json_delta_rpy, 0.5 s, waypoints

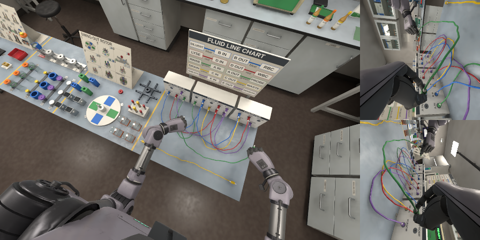R 487 -297 164, 76 -2 -65, 21 95 23, 2, tips 15 35 124, 21 59 125, 5 46 62, -12 43 56, -28 40 51. L 481 132 165, 79 3 -62, -21 95 -23, 2, tips 16 -35 124, 21 -59 126, 5 -45 63, -12 -43 56, -28 -40 51. Base. Camera 210 23 926, 33 15 -93, 42 -91 0

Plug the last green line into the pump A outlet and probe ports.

{"right": {"position": {"x": 1.7, "y": -0.4, "z": 0.8}, "grip": 0.00, "thumb": {"thumb_x": 3.4, "thumb_y": 12.6, "thumb_z": -4.0}, "index": {"index_x": -1.0, "index_y": -13.0, "index_z": -4.9}, "middle": {"middle_x": 0.0, "middle_y": 0.0, "middle_z": -0.1}, "ring": {"ring_x": 0.1, "ring_y": -0.4, "ring_z": 0.0}, "little": {"little_x": 0.4, "little_y": -0.8, "little_z": 0.7}}, "left": {"position": {"x": 1.7, "y": -0.6, "z": 0.8}, "grip": 0.00, "thumb": {"thumb_x": 2.1, "thumb_y": -14.1, "thumb_z": -4.5}, "index": {"index_x": -1.0, "index_y": 14.5, "index_z": -5.2}, "middle": {"middle_x": 0.0, "middle_y": 0.7, "middle_z": 0.7}, "ring": {"ring_x": 0.1, "ring_y": -0.1, "ring_z": 0.0}, "little": {"little_x": 0.4, "little_y": 0.7, "little_z": 0.5}}, "base": {"forward": 113.8, "left": -8.3, "turn_left": 0.0}}
